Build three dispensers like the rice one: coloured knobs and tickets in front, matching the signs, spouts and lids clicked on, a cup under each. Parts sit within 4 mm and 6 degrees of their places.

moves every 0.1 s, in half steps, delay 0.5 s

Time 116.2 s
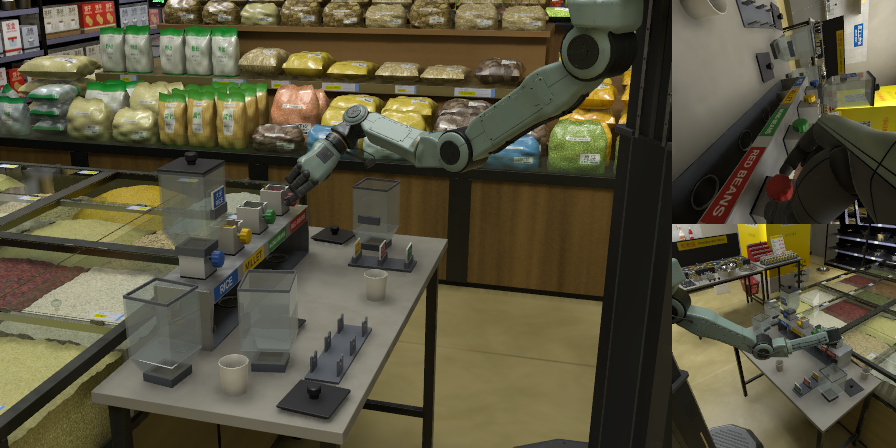C518 R472651764436574520469500405022t520527649i520583650m508554576r486551567e574610721

R500478500m500500502
R500468500m500500501r500500501
R500466500
R500474500
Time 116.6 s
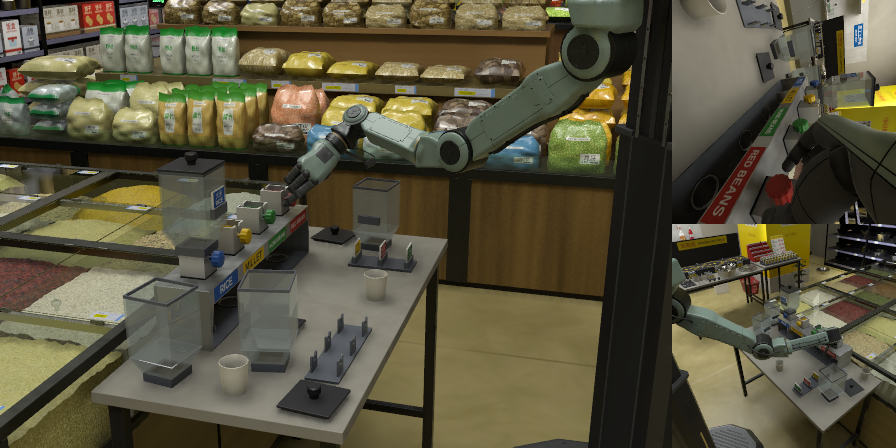C518 R472651764436574520469500405034t519520649i519593650m508553585r486548577e574610721

R500488500
hold
hold
Rt500499500i500501500m500500501
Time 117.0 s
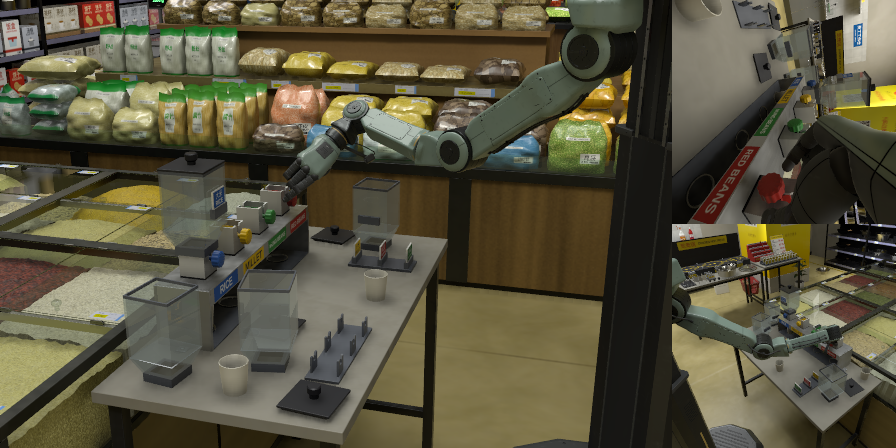C518 R472647764436574521469500405034t519519649i519593650m508552589r487548579e574609721

Rt500492502i501510502m499501514
Rt500481502i504520502m498516540
Rt500474499i508526499m498552554
Rt500477497i507519498m499567542
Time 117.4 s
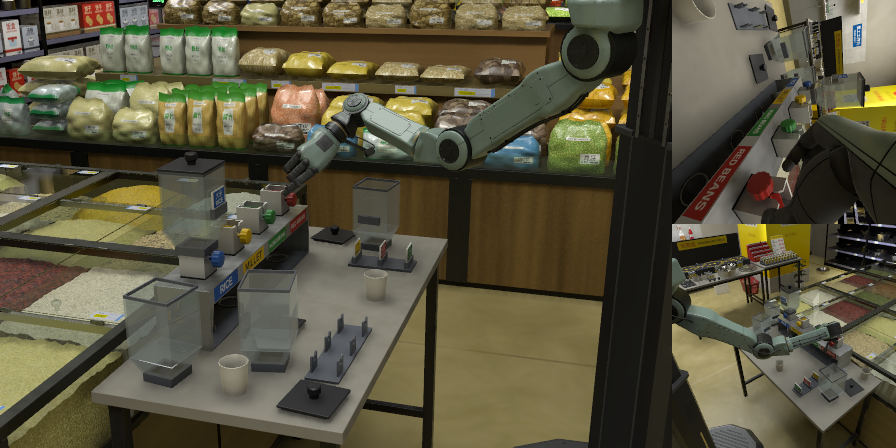C518 R472644764436574521469500405034t519519649i519593650m508552589r487548580e574609721

Ri507512498m502552518
Rm503527502
hold
hold
R518492506498516498500
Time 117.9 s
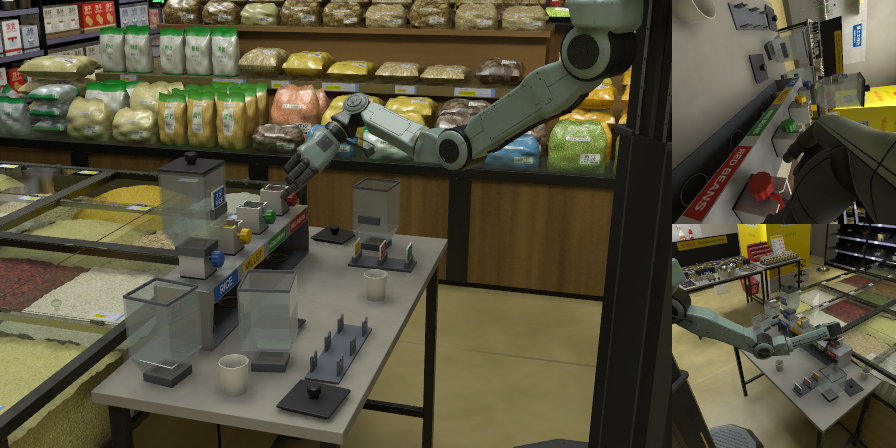C518 R472644764436574521469500405072t519501650i524614652m506570633r487548580e574609721

R534486514496530494500
R540484516496536494500
R540484518496536494500
R538486518494536494500
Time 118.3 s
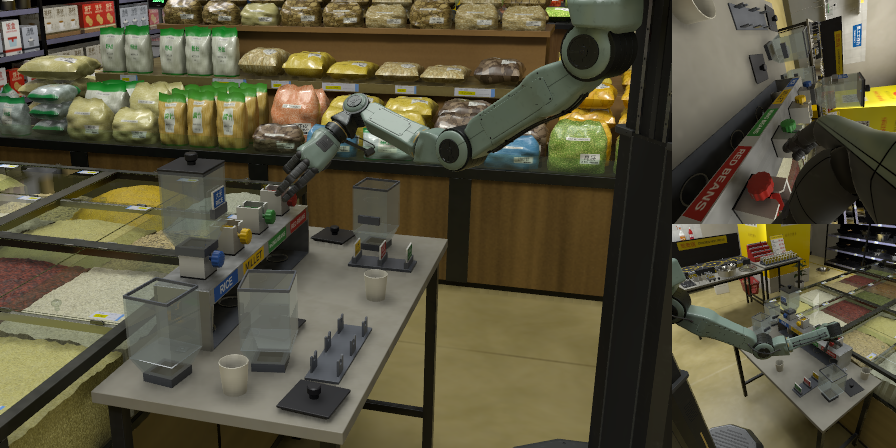C518 R472644764436574520469500405115t519487647i530624650m508625650r487548580e574609721

R538486518494536494500
R538488518494538494500
R538486518494538494500
R538488518494536494500
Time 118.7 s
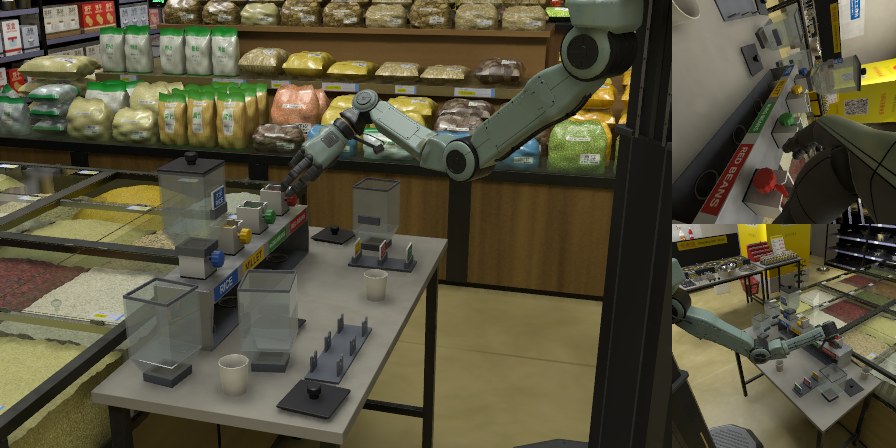C518 R478641767443577530453499412115t519487647i530624650m508626650r487548580e579616718

R538490518494536494500
R538490520492536494500
R538490520492536496500
R540494520494536496500
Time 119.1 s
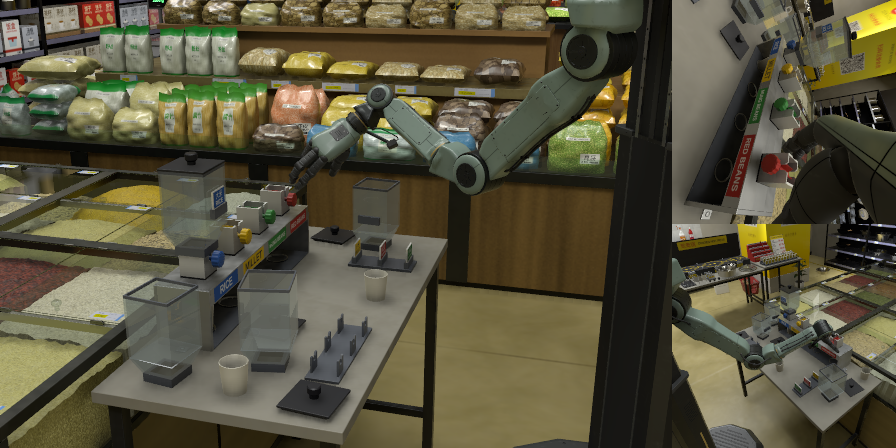C518 R487639771457581540430498429115t519487647i530624650m508626650r487548580e584622714

R538494518494536496500
R538496520492536496500
R538500520492536498500
R538504522492536498500
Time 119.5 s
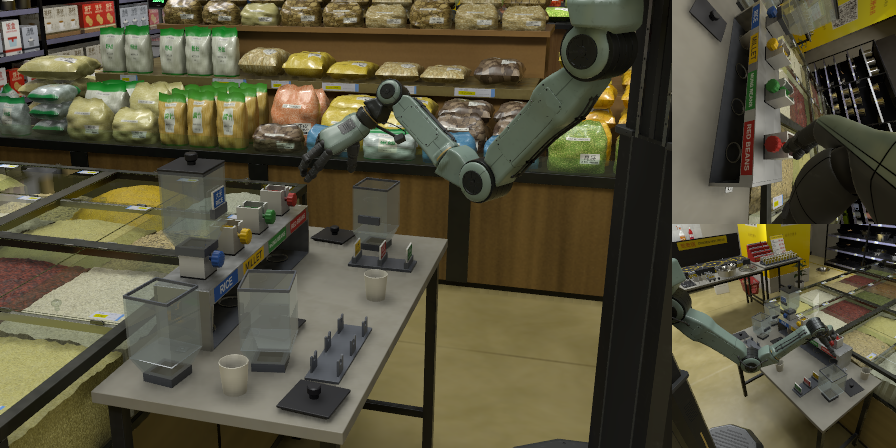C518 R496636776473585546413498451115t519487647i530624650m508626650r487548580e587625712

R538506522492536498500
R540508522492536500500
R540512520492536500500
R540516522492536498500
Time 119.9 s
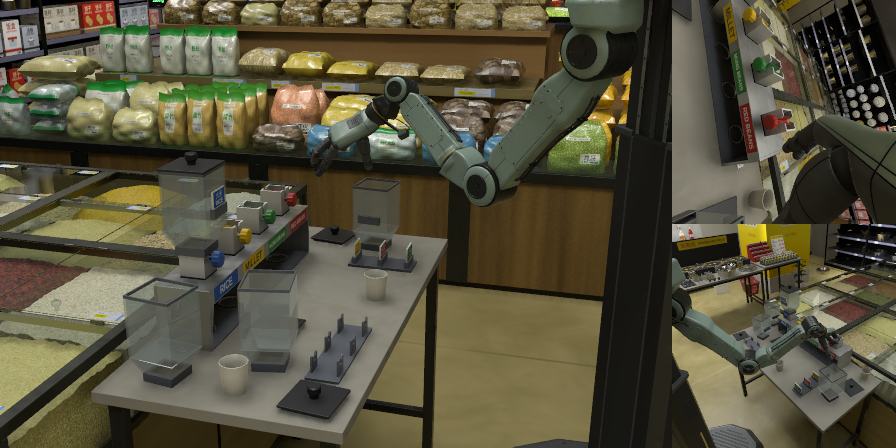C518 R506635781488588546403499477115t519487647i530624650m508626650r487548580e589627710

R540518522492536500500
R538522522494536500500
R536520520494534500500
R522512512496520500500
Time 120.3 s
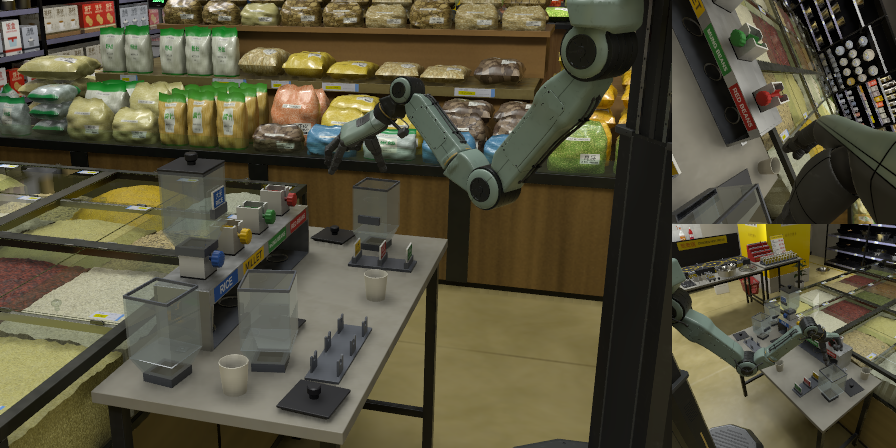C518 R515637785501591541400499505115t519487647i530624650m508626650r487548580e591629709

hold
hold
R500500498
hold
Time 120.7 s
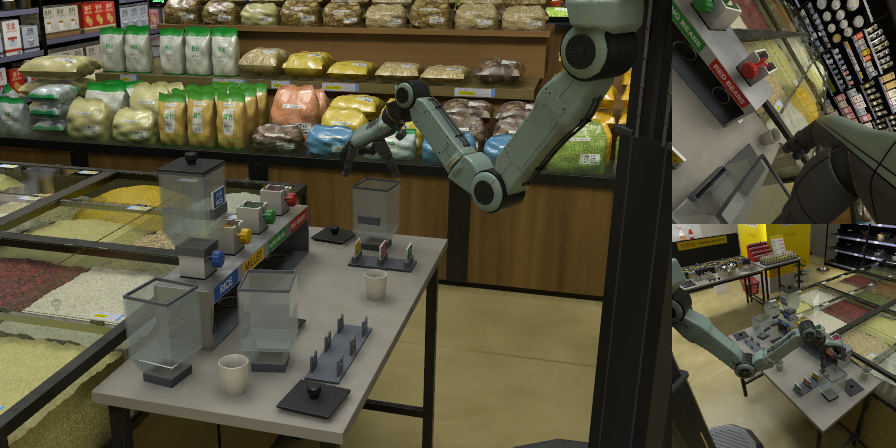C518 R524641790511593534405500532115t519487647i530624650m508626650r487548580e594630709

hold
R500524500t500503501i500497500m500496500
R500546502t500504501i500495500m500495500
R500548502t500504501i500496500m500495500
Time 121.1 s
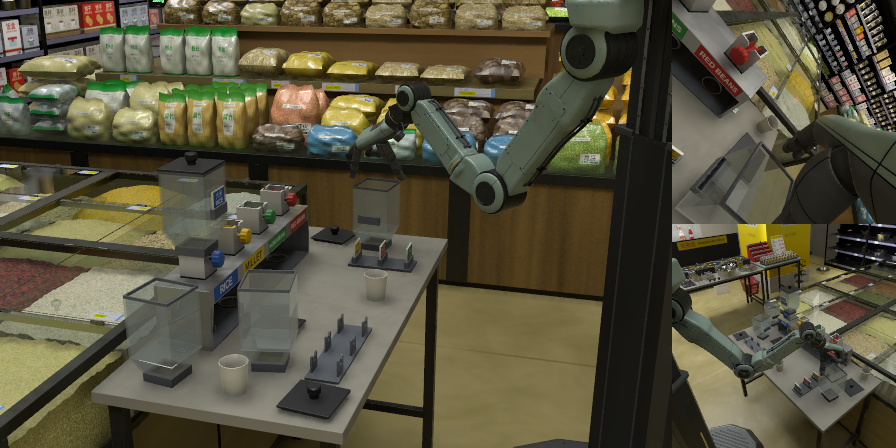C518 R527642792514594531409500541115t519487647i530624650m508626650r487548580e594631708

R500532500t500505500i501503498m500495500
R502520498t500504500i501508498m500495500
Rt500501500m500495500
Rm500495500
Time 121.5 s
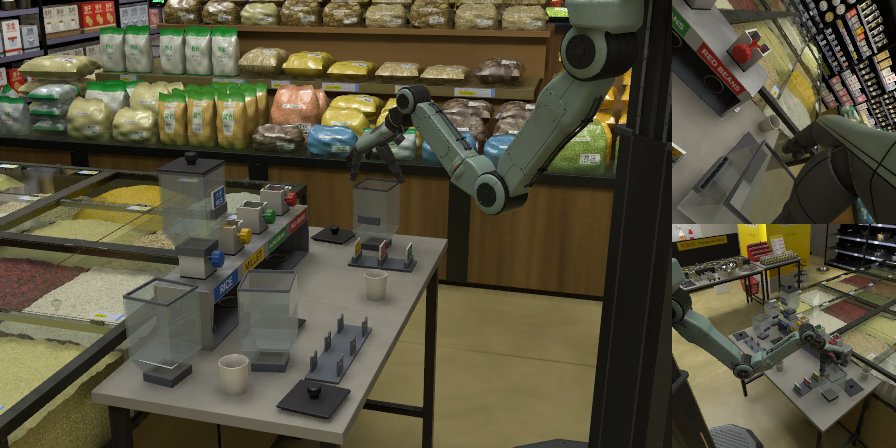C518 R527646792514594531409501540114t519488648i530620651m508623650r487548580e595631708

Rm500495500
Rm500495500
Rm500495500
Rm500499500
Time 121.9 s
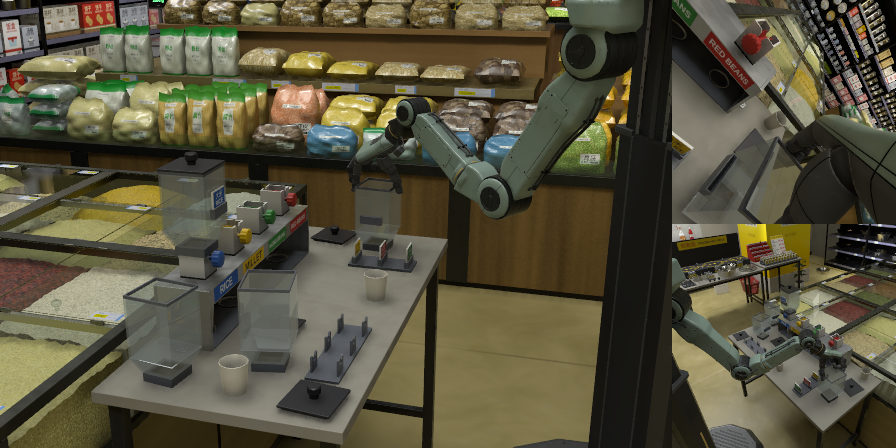C518 R527652792514594531409501540106t519493648i530620651m508617650r487548580e597633706

Rt501510502i500497501m500497500r500500499
Rt501518503i500493502m500494500r500500496
R500496500t501522503i499490503m500490500
R498472498500494502500t500519502m500488499r500500496
R494446494500488500500m500487499r500500497
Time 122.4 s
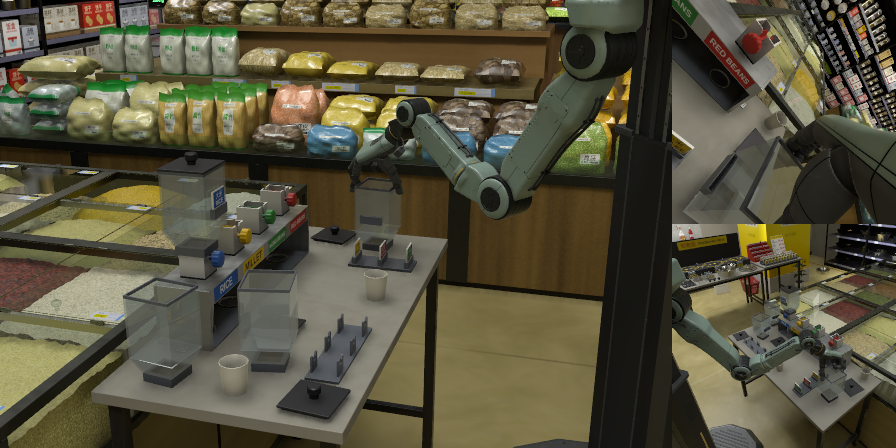C518 R527652792514594531409501540107t519491648i531623650m508611650r487548580e597633705

R484428478500478500500t499518502r500500497
R470422460500468500500i500495501r500500497
R459424448500466500500m500489499r500501497
R451432439498468500500
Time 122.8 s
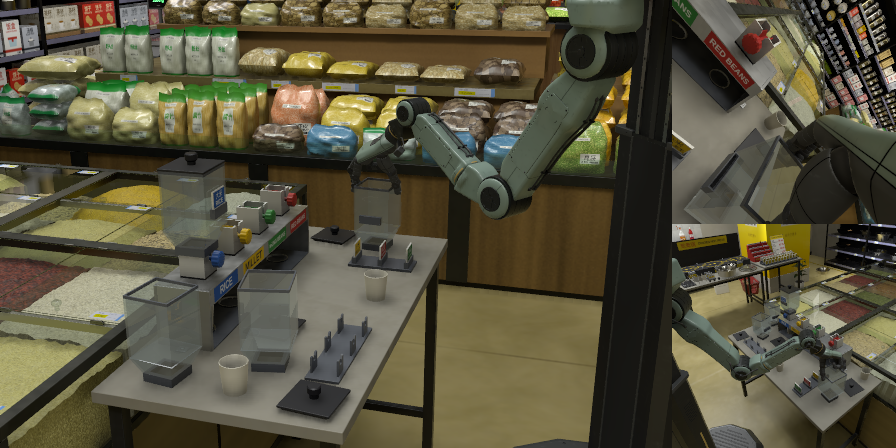C518 R527652792514594531408501540100t520497649i531619651m508611650r487548576e597633705

R447438433498470498500r500501497
R445442431498470500500
R441444431498468500500
R441446431500468500500r500502499
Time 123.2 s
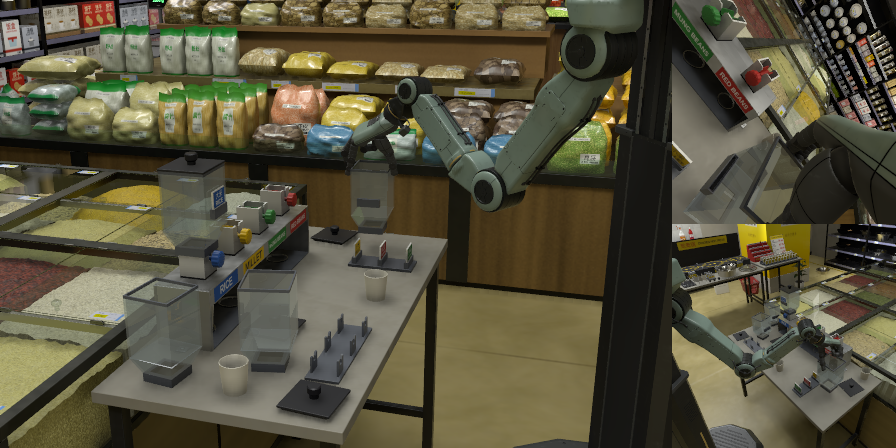C518 R522636786508594534402500522100t519495649i531618651m508610650r487548572e593630709

R439448431500468500500
R439452429498468500500
R439454431498468500500
R439456431498466502500
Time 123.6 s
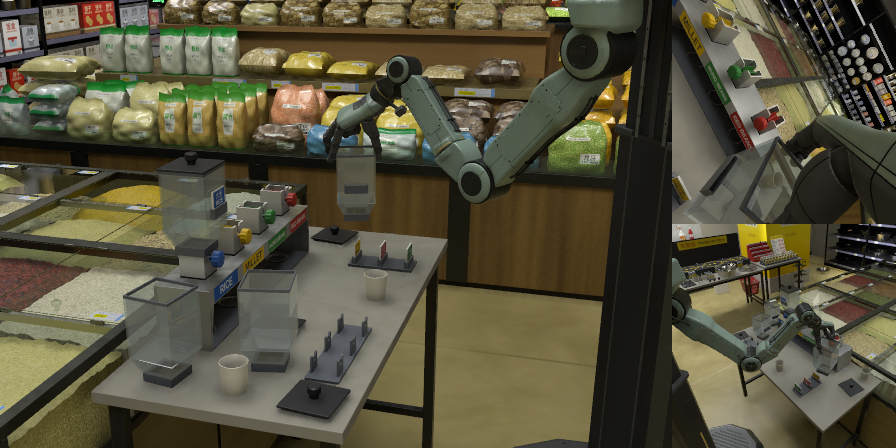C518 R510623772500594534400500498100t519495649i531618651m508610650r487550569e586625711

R437458429498466502500
R437460429500466500500
R437462427500466500500
R437466425498464502500
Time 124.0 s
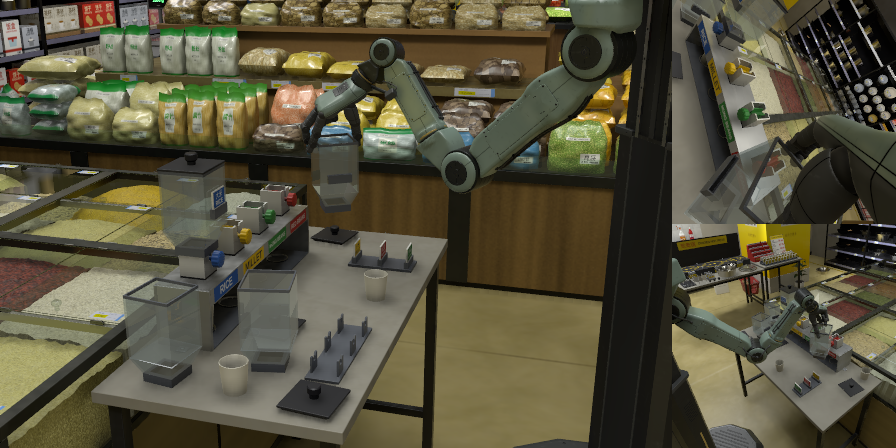C518 R496612756492594533403501474100t519495649i531618651m508610650r487551568e576619711

R435470427498464502500
R433474427500466502500
R431480427500466502500
R431486427500464500500
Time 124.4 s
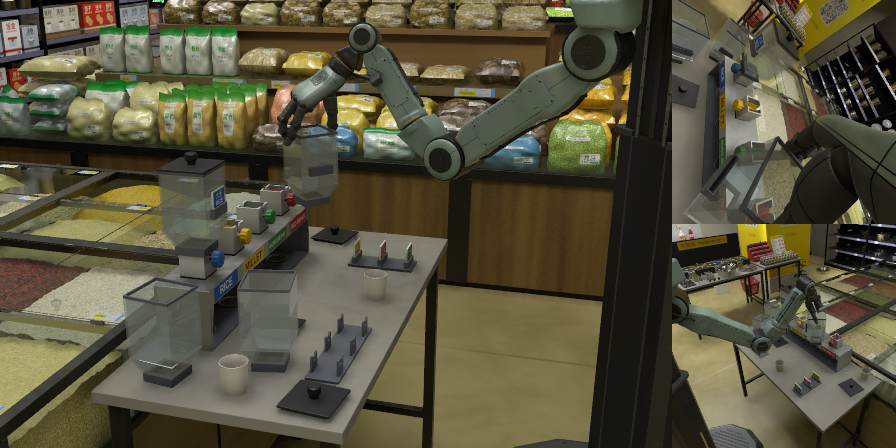C518 R482603741484594530414501450100t519495649i531618651m508610650r487551568e565611709

R429492429500464500500
R427496431498466502500
R431502435498468502500
R435506441500470502500
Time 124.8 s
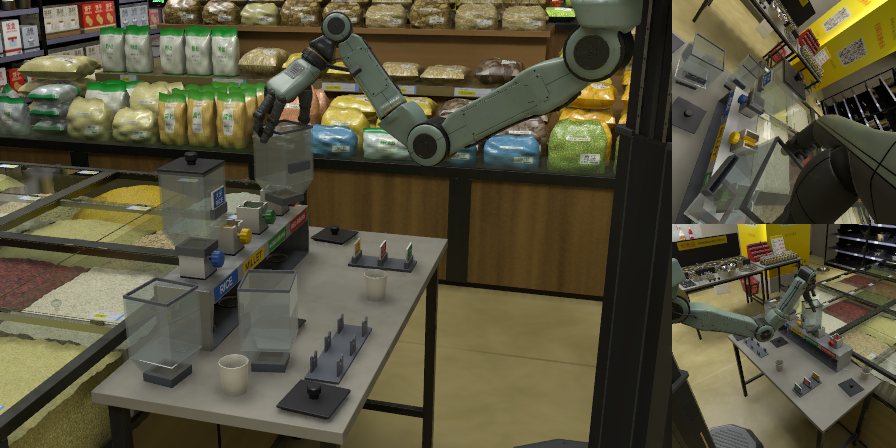C518 R467598724476594524430500429100t519495649i531618651m508610650r487551568e555601706

R441506447500472502500
R451506453500476502500
R468504472500486502500
R488500490
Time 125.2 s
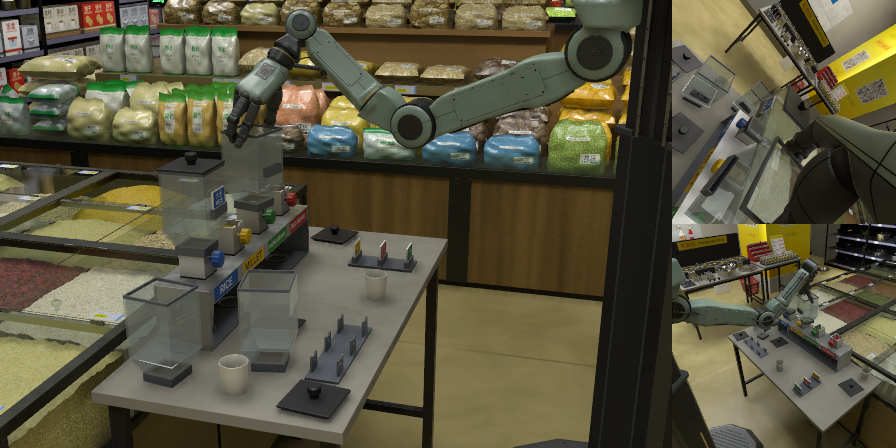C518 R451597708471594516452500413100t519495649i531618651m508610650r487551568e545590700

hold
R502498504500500502500
R502498502
hold
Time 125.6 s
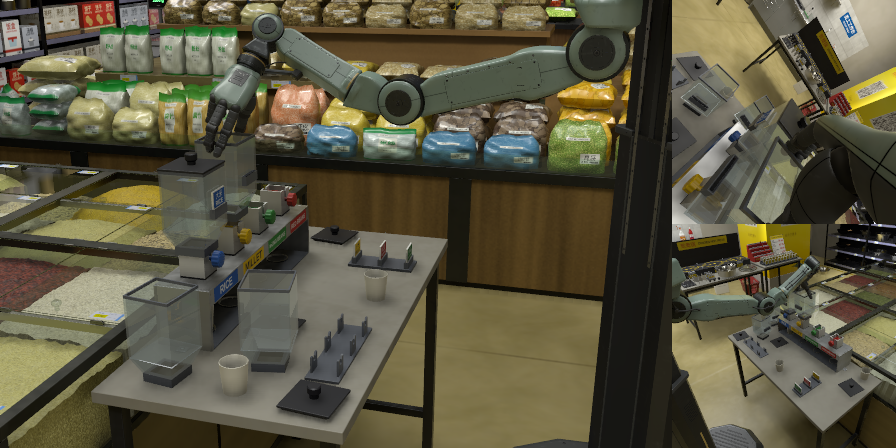C518 R439599696468594510470500405100t519495649i531618651m508610650r487551568e538576696

R500500498500502500500
R500504498498502498500
R500510498
R502514498
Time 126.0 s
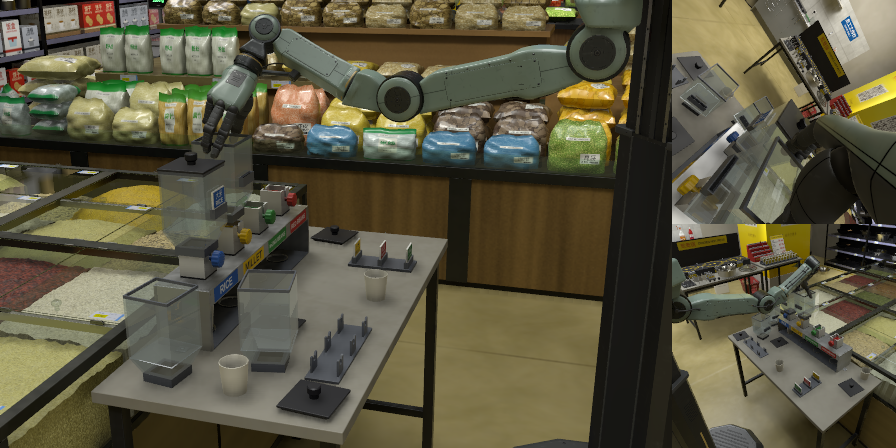C518 R438599696467594510471500404100t519495649i531618651m508610650r487551568e537574695

R502516498
R500514500
R500512500
R502512500
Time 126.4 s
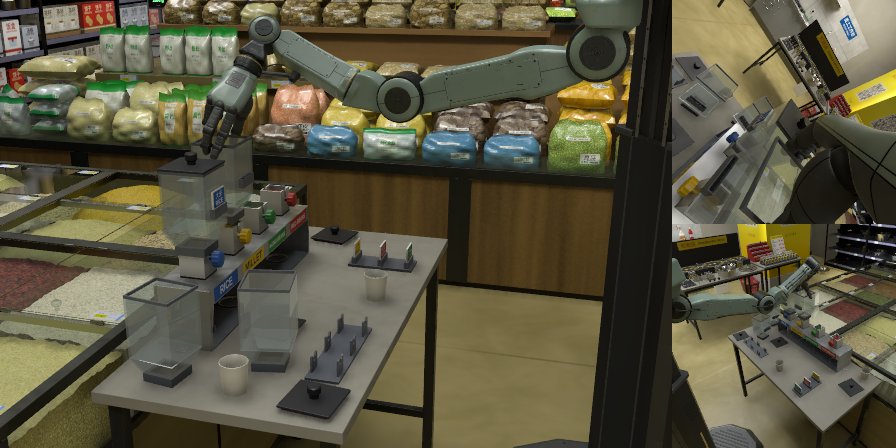C518 R438600696468594510470500405100t519495649i531618651m508610650r487551568e537574695

R502512500
R500508500
R500504500
hold
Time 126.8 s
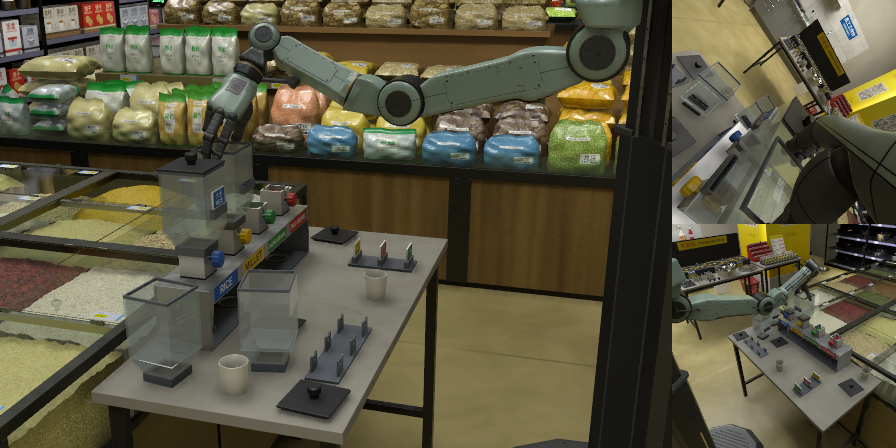C518 R438603695468594509470500405100t519495649i531618651m508610650r487551568e537576695

hold
R500504500t501517502i500496501m500491500r500500499
Rt500508501i500498500m500496500
Rt500499500i500501500m500501500r500500501
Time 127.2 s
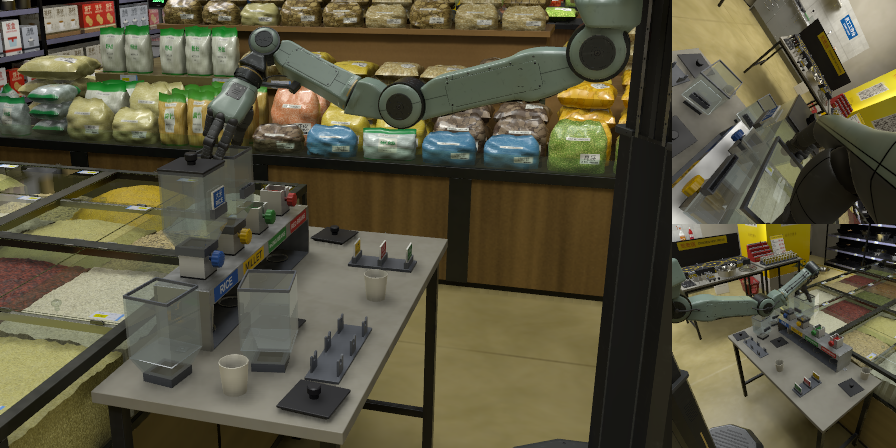C518 R438605695468594509470499405100t519495649i531618651m508610650r487551568e538577695

Rr500500501
Ri500502500m500501500
Rt500501501m500501500
Rt500499500m500502500
Rt501496499i500502500m500507500r500499501
Rt502495499i500503499m500512500r500498505
Rt502495499i500503499m500512500r500497508
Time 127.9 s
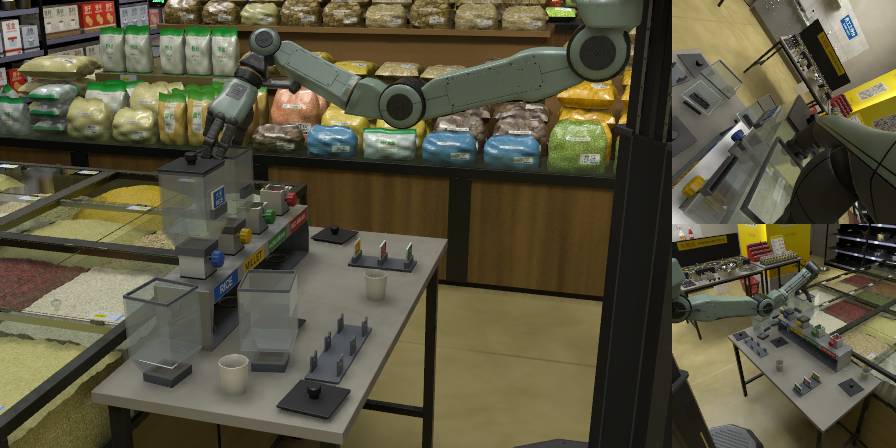C518 R438606695468594509470499405103t518492648i531619651m508611650r487551568e538578695

Ri500504499m500506500r500498508
Ri500506498r500499506
Rt500501500r500500503
R500480500i500501500
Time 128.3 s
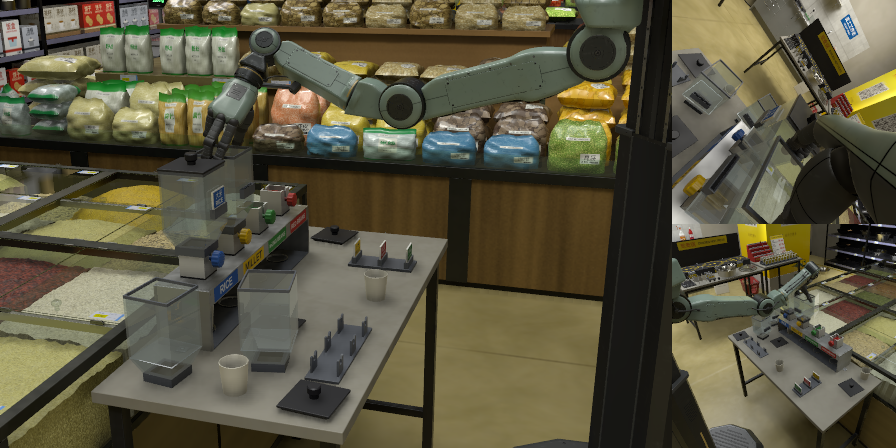C518 R438606696468594510470500405108t518491648i531621651m508615650r487551569e538578695

R500454498r500500501
R506432486500498496500
R516422468498496492500
R525436444498494490500
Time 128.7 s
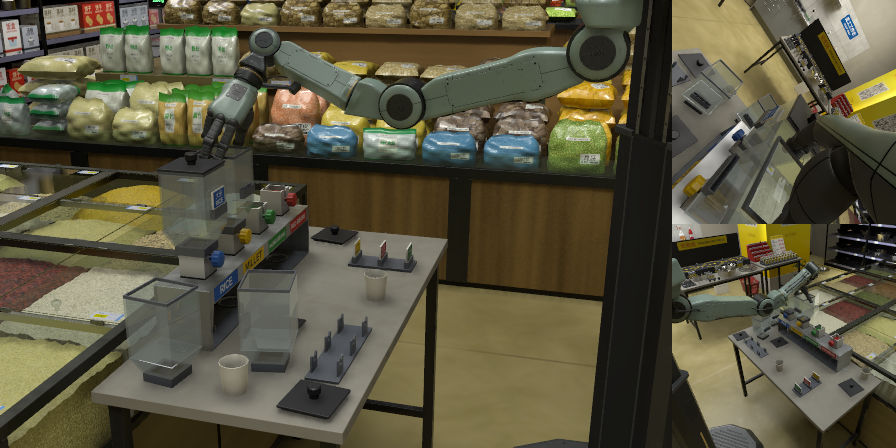C518 R438606695468594510470500405115t520486647i531624649m508626650r487548578e538578695

R533462422498494490500
R531490410496494490500
R525514406496494490500
R519536410496494490500
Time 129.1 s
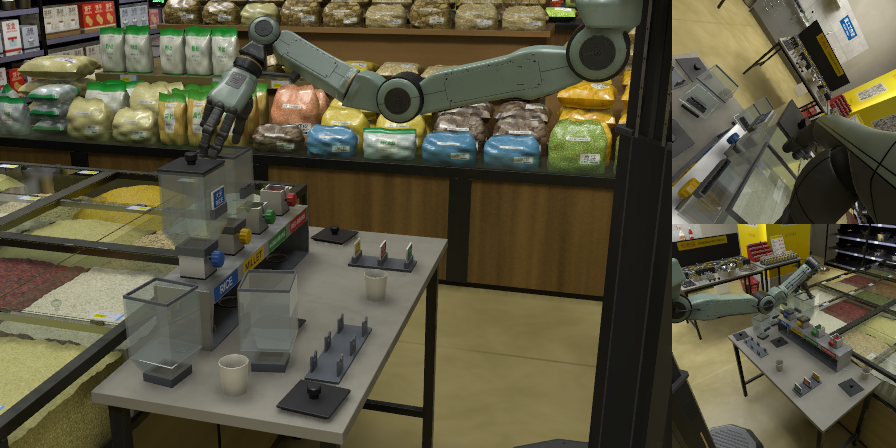C518 R439597694469595509470500404115t520487647i530624650m508626650r487548580e536573695

R517554418496492488500
R519564424496492490500
R523566428498494490500
R527570432498494490500
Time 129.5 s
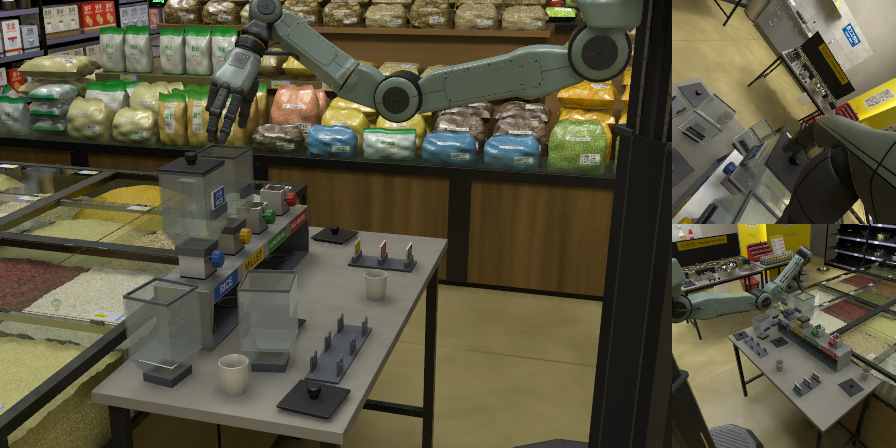C518 R445588679475597506475500403115t520487647i530624650m508626650r487548580e535574688

R531570436498494492500
R533572438498494492500
R533572438498494492500
R529574438498494492500
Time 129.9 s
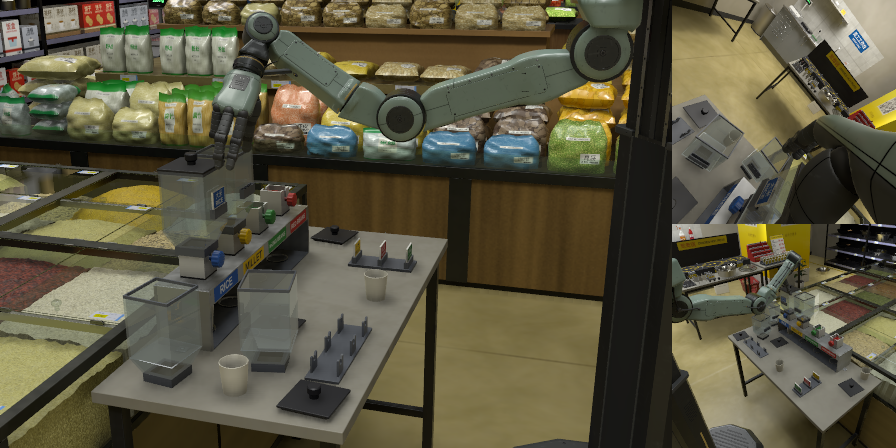C518 R450599660483598503480500402115t520487647i530624650m508626650r487548580e536583678

R527576438498494492500
R525574438500494492500
R521574438500494492500
R519564444498496492500
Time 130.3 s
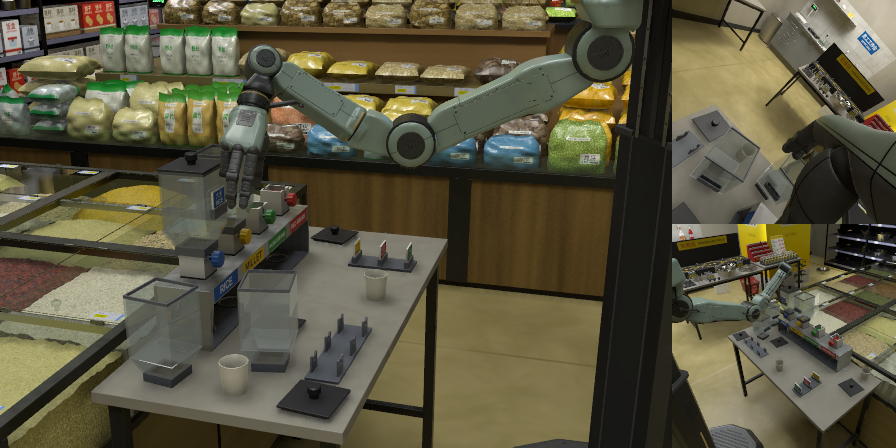C518 R457614646489599502484500401115t520487647i530624650m508626650r487548580e540594670

R517552454498498494500
R510530472
R504510490
hold
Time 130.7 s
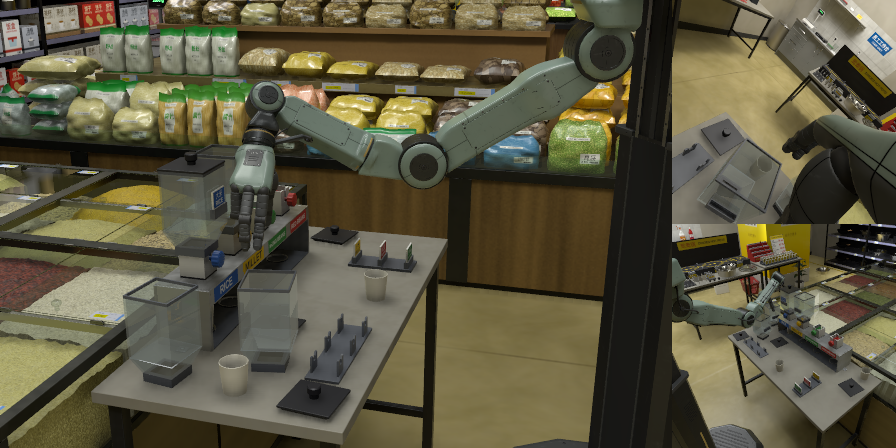C518 R463631632495600501488500401115t520487647i530624650m508626650r487548580e545603663

hold
hold
hold
hold
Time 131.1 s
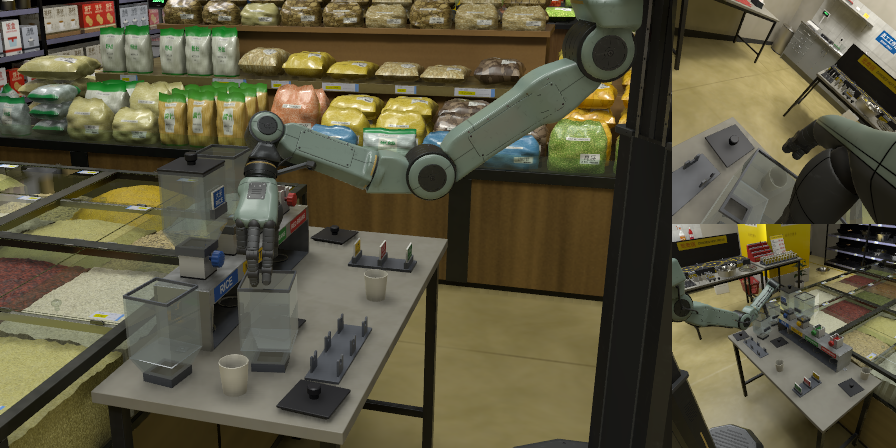C518 R467642622500600501491501400115t520487647i530624650m508626650r487548580e548606658

hold
hold
hold
R500500500
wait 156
R500524500500498498500t500508501i500498500m500497499
R500544500t500511501i500495500m500495499
R500546500t500509501i500497500m500495500
R500534502t500507500i501501498m500494500
R500518502t500503500i501507498m500494500
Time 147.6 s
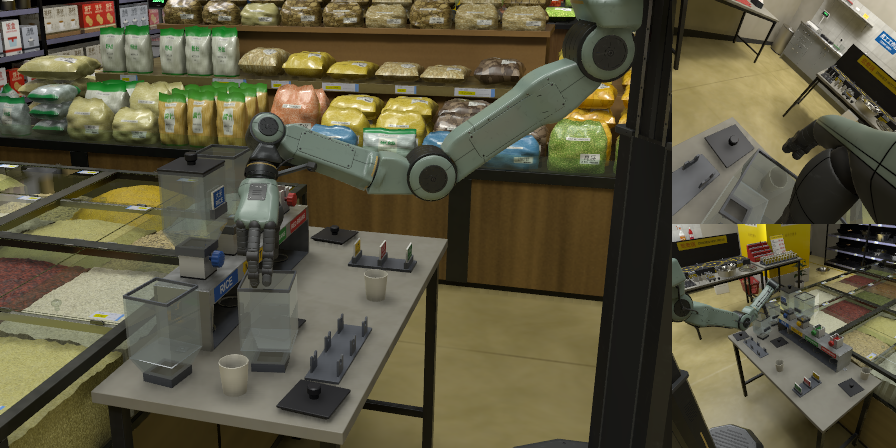C518 R467642622499600500491500400115t520487647i530624650m508626650r487548580e548607658

Rm500495500
Rm500494500
R500500498t500505500i500499500m500499500
Rt500512501i500495501m500496500r500500498
